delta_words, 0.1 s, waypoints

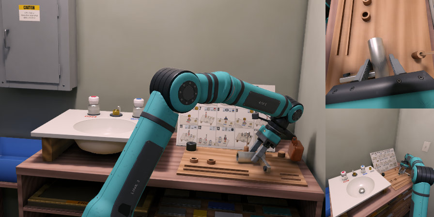R 358 476 1382, -54 84 -2, -4 0 100, 53. Base. Camera 1328, 1 21 98, 100 -3 0

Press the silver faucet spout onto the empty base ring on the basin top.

R right 0 tipaway 0 B500499500
